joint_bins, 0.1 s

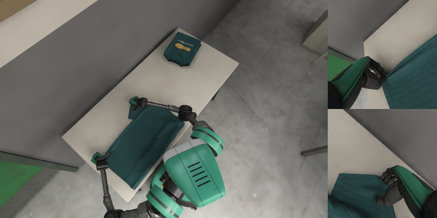R joints 57 27 -56 58 36 -49 31, 679 -210 821, 4 1 -100, 100 0 4, 52, tips 15 13 124, 21 80 125, 4 81 126, -13 81 122, -28 83 109. L joints 57 54 -70 88 44 -49 44, 580 281 828, 0 1 -100, -100 1 0, 0, tips 17 -45 122, 21 -58 125, 5 -55 125, -13 -51 121, -28 -53 109. Torso joints 291. Base. Camera 87 143 2248, 24 -31 -92, -79 -62 0

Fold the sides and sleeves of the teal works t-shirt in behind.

128 128 128 127 128 129 128 138 128 128 128 128 128 128 128 128 128 128 128 128 128 128 128 128 128 128 128 128 128 128 0 128 128 128 128 128 128 128 128 128 128 128 128 128 128 128 128 128 128 128
